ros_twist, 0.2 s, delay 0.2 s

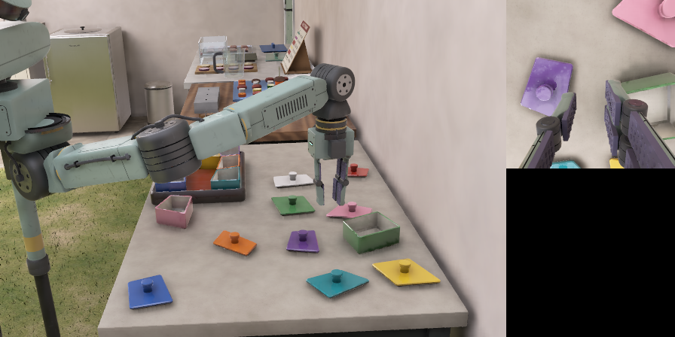R 828 9 921, -1 0 -100, 97 25 -1, 28. Base. Camera 712 -1125 1409, -4 94 -35, 100 3 -4

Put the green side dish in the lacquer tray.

twist: {linear: {x: 0.039, y: -0.037, z: -0.043}, angular: {x: 0.00, y: 0.01, z: 0.01}}
gripper: {position: 0.028}
cmd_vel: {linear: {x: 0.000, y: 0.000}, angular: {z: 0.00}}
